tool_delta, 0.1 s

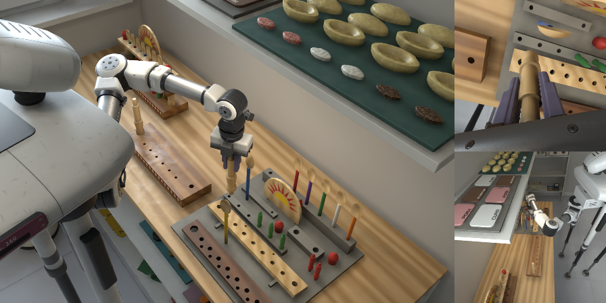R 17 897 883, 1 100 0, 93 -1 -38, 23. Base. Camera 1101, 0 69 72, 100 0 0

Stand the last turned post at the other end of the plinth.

R505437508501500500477 B500500500
